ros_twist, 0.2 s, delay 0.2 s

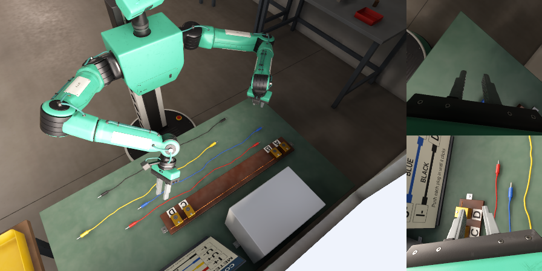R 678 -275 142, 40 -47 -79, -91 -30 -28, 31. L 507 385 95, -10 28 -96, 87 48 5, 31. Base. Camera 1062 -357 1088, -46 32 -83, 56 83 1

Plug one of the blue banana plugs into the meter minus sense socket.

right_twist: {linear: {x: -0.105, y: -0.067, z: -0.136}, angular: {x: -0.29, y: 0.49, z: -0.53}}
right_gripper: {position: 0.031}
left_twist: {linear: {x: 0.177, y: -0.189, z: -0.056}, angular: {x: 0.74, y: 0.28, z: -0.78}}
left_gripper: {position: 0.031}
cmd_vel: {linear: {x: 0.000, y: 0.000}, angular: {z: 0.00}}
